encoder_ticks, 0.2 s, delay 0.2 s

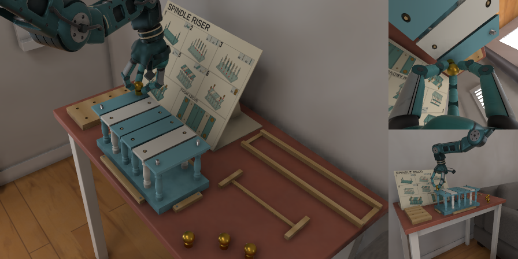R joints 1 38 51 -18 -89 -89, 579 9 166, 2 38 -93, 3 93 38, 22, tips 0 -19 153, 17 10 152, -17 10 152. Torso joints 823. Base. Camera -227 -509 763, 72 32 -62, 41 -91 1
2064,2475,2629,1844,1041,1038,22,0,-19,153,17,10,152,-17,10,152,823,0,0,2048

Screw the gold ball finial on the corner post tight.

2051,2429,2716,1929,833,1633,8,0,-7,148,5,2,146,-5,3,146,823,0,0,2048
